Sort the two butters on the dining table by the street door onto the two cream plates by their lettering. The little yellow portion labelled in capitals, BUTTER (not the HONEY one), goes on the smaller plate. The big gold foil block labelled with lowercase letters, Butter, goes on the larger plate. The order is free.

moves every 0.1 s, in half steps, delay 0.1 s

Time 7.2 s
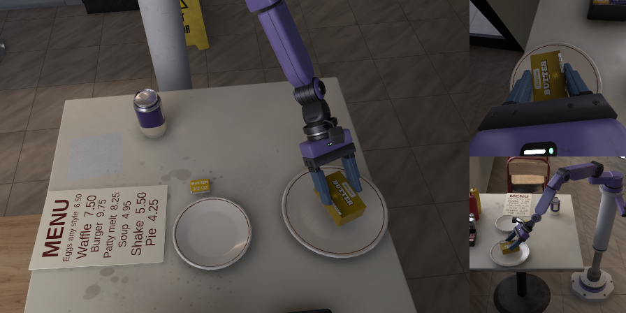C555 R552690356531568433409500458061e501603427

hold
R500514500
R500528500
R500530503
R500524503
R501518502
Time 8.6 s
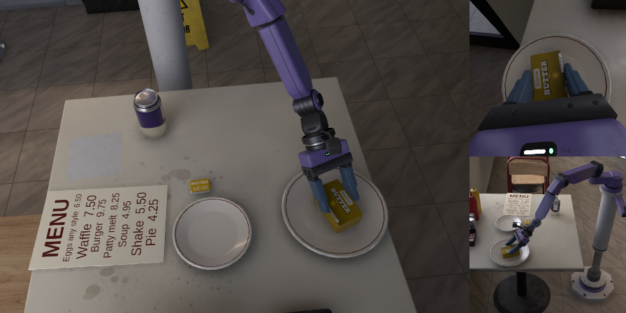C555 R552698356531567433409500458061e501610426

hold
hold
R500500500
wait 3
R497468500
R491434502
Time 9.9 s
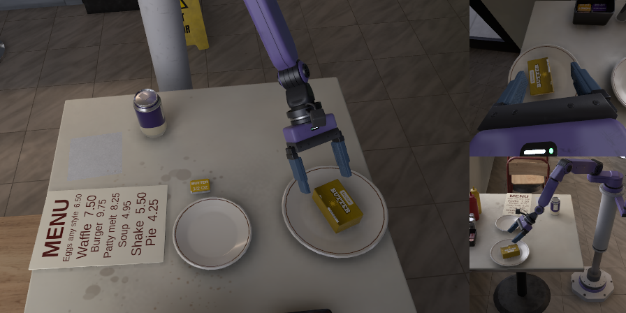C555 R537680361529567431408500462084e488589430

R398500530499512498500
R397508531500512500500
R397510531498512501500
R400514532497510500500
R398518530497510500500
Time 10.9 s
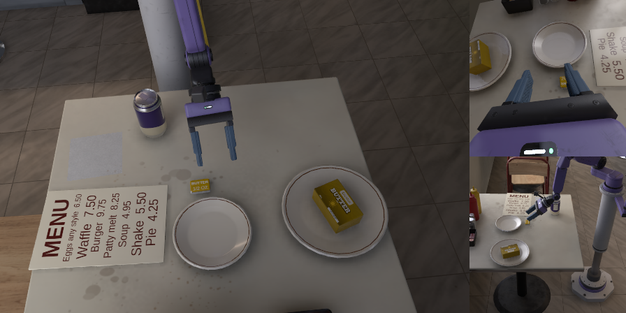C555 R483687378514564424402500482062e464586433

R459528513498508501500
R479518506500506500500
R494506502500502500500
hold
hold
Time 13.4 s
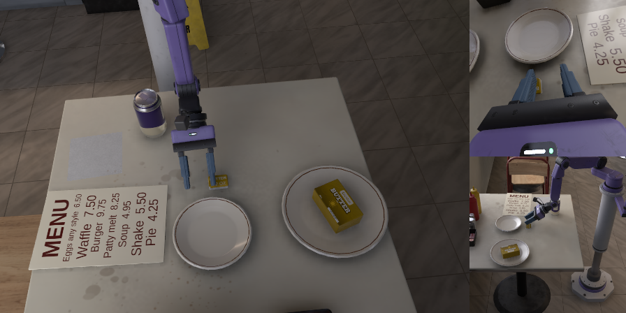C555 R477703372512560421401502487047e464602426

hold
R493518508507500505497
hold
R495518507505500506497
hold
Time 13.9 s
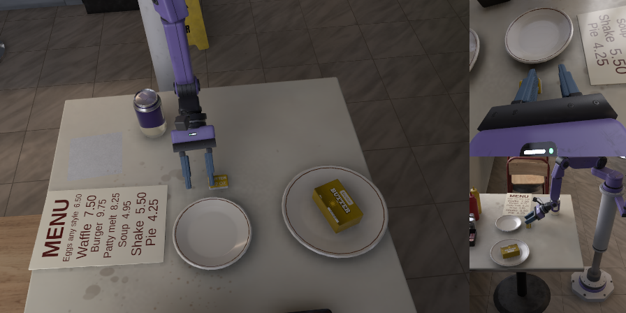C555 R477703372512561421401502486041e463602426

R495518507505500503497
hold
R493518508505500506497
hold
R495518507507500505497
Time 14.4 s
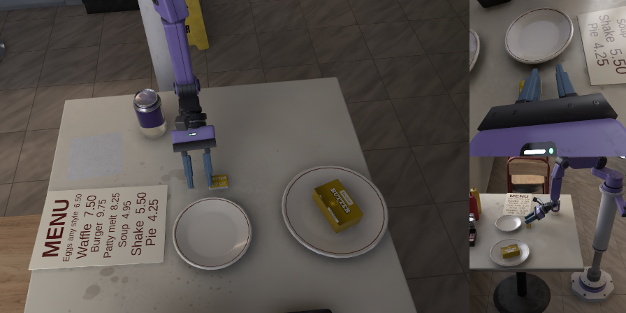C555 R477703372512560421401502487032e464602426

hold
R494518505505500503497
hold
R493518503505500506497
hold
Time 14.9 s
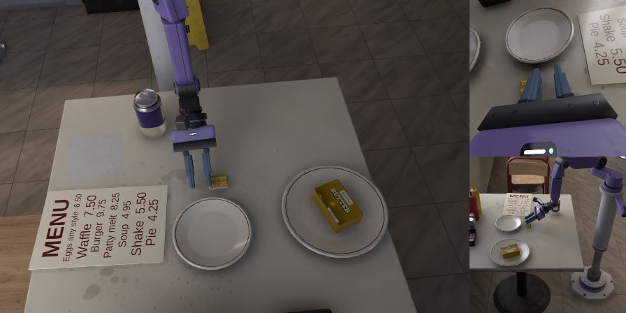C555 R477703372512561421401502486027e464602426

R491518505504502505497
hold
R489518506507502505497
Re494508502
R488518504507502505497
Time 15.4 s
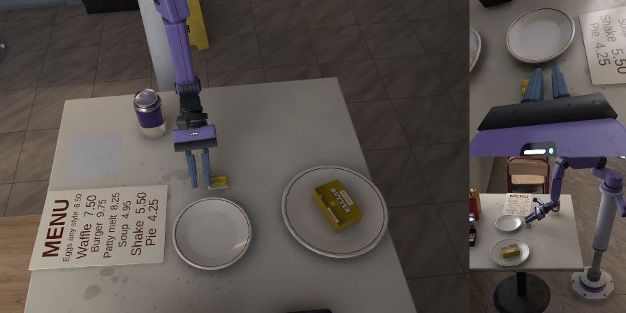C555 R478703372512560421401502486020e464602426

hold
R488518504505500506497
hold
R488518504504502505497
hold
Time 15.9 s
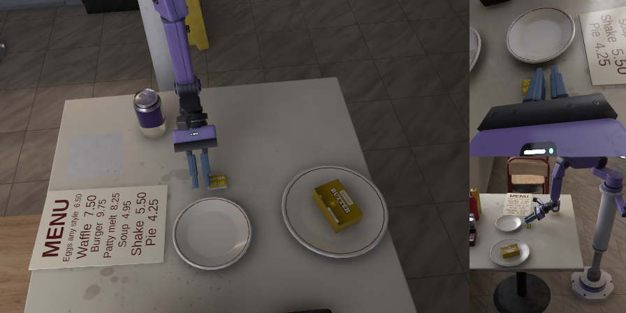C555 R478703372512561422401501485016e463602427

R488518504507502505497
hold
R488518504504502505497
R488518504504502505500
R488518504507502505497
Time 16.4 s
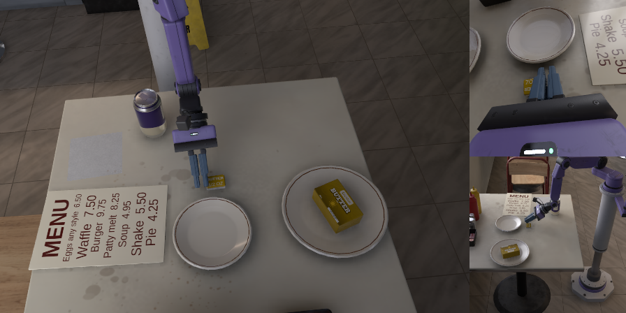C555 R478703372512560421401502486008e463602427

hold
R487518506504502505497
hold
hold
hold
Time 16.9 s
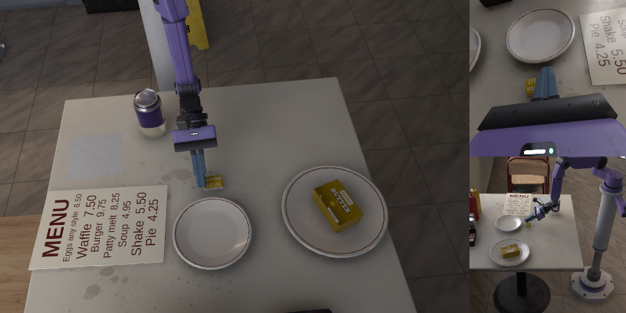C555 R477703372512560421401501486000e463602427

R489500506
R491480508507502505540
R503460513504500502540
R514456524501500502540
R522464534500500500540
R526474536500500500522
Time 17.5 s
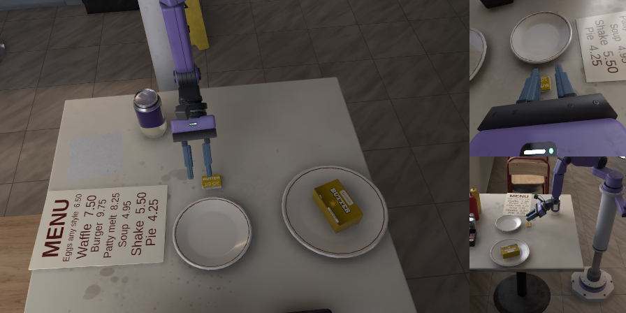C555 R478696375511563423401500486040e464594429

R521484529
R515492519
R508498509
hold
hold
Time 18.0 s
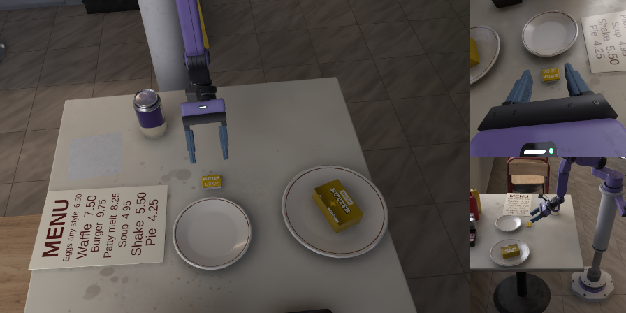C555 R482692382511563423401500486062e469590434

hold
R500520487
R500538474
R500544472500502500500
R501544476
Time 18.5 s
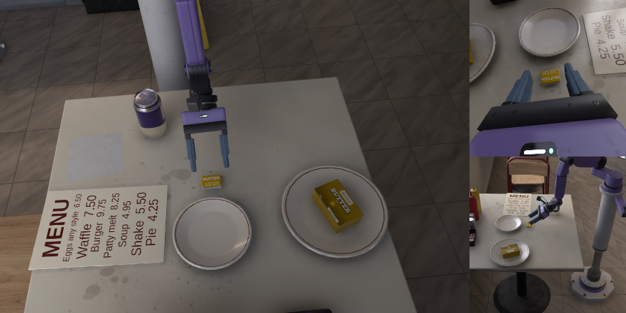C555 R483699378510563423401500487062e469597431

R500538484500502500500
R499528493
R500516497
hold
hold
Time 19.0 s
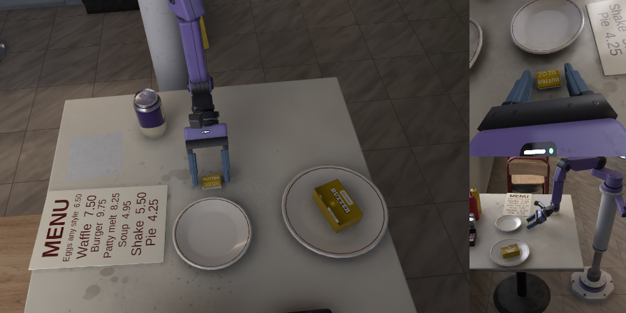C555 R483705375509563423401500488062e470603428

R500500500500500500497
R500500500500500500496
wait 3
R500500500500500500497
hold
R500500500500500500497
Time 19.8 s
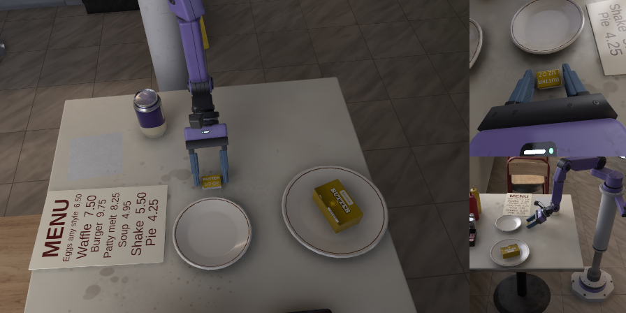C555 R483705375509562422401500488055e470603428

hold
R498500501500500500497
hold
R500500500500500500497
hold
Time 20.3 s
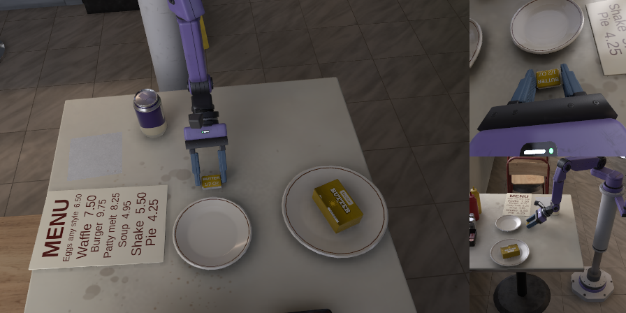C555 R483705376509563423401500488049e470603428

R500500500500500500497
hold
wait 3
R502474496
R501446489
R500432472
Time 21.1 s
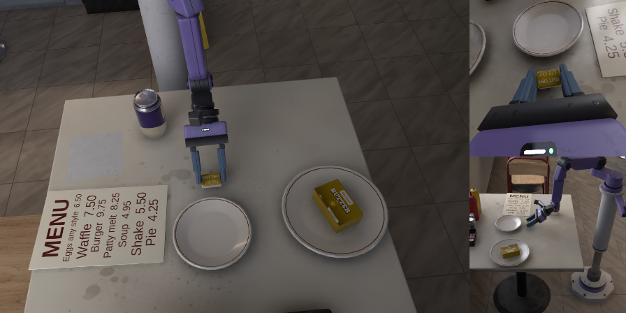C555 R483701375510562422401500488045e470601429

R501434453
R504446435
R506460421
R505482417
R503500418
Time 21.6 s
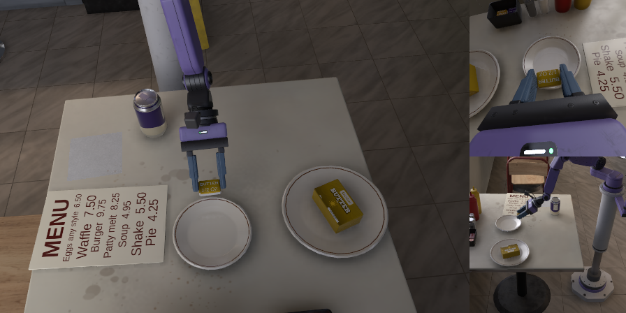C555 R484687356509563423401500488045e462590424

R504518428
R503530443
R502536465
R502534483
R501522494
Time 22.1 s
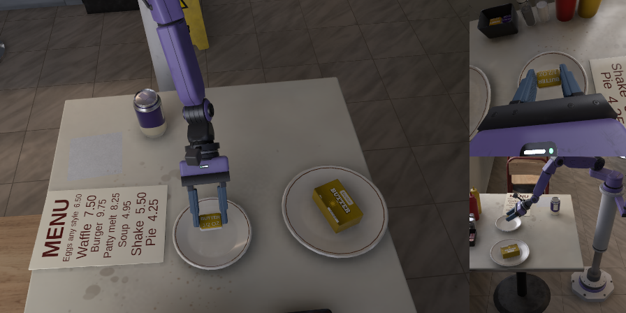C555 R484694343509563423401500488045e462601418

hold
hold
hold
R500512500
R500526500
R500530500
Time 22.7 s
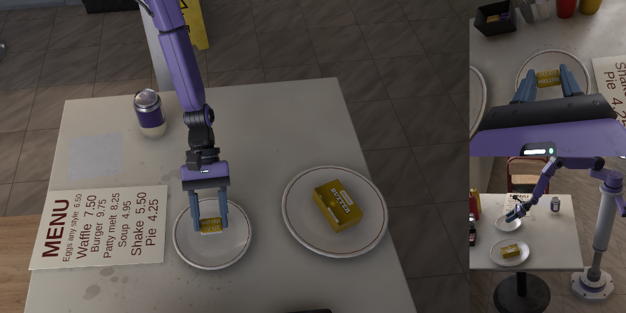C555 R484696343509563423401500488045e462603417

R501526502
R501522502
R500516500
hold
hold
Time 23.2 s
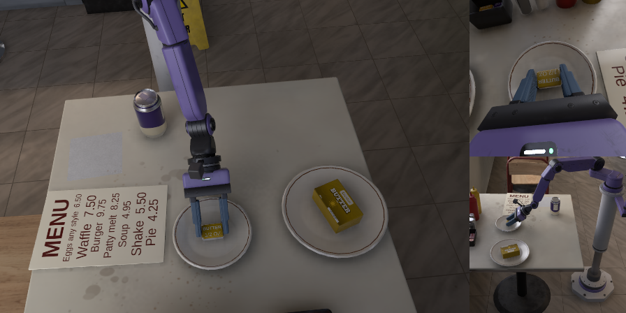C555 R484703343509562422401500488045e463609416

hold
R500500500500500500523
hold
hold
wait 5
R500472503
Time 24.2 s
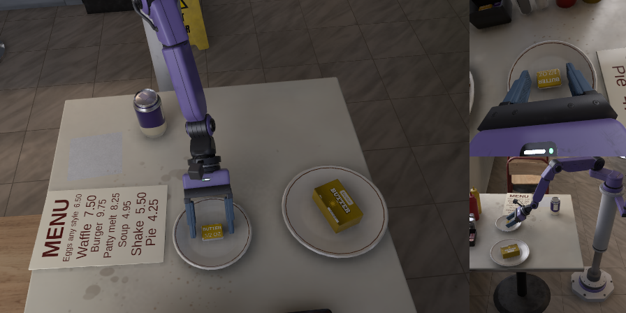C555 R484703343509562422401500488068e463609416

R498442507
R498424517
R497420525500500500526
R495428532
R495442535
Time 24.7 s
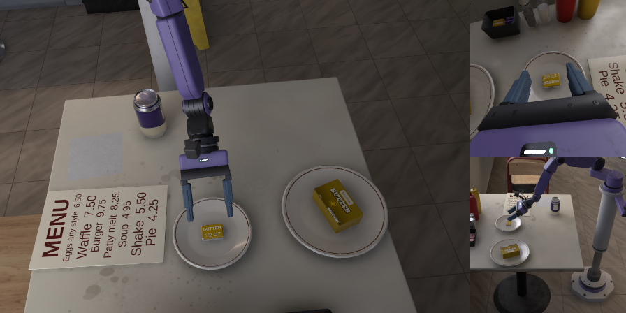C555 R484688346510562422401500488068e461594420

R498458532
R497470525
R498484514
R499496506
hold
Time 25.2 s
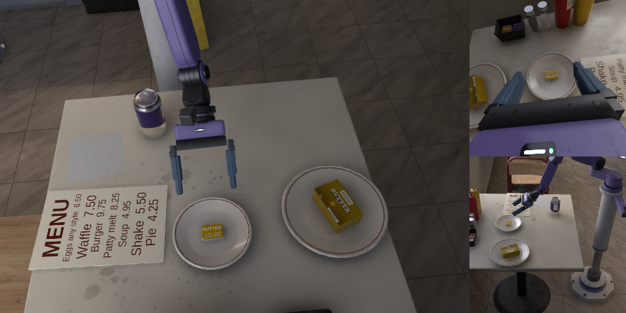C555 R483677354509562422401500488094e460583426

hold
hold
hold
hold
hold
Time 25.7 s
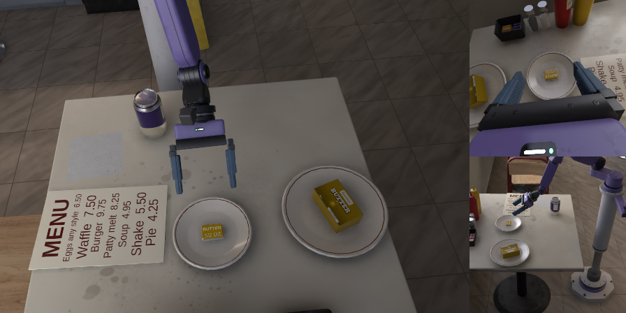C555 R483677354509562422401500488094e460583426

hold
hold
hold
hold
hold
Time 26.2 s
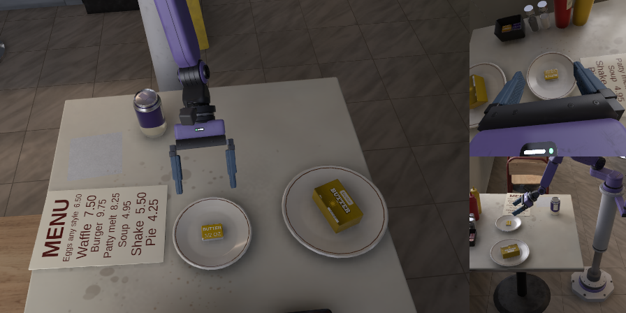C555 R483677354509562422401500488094e460583426

done
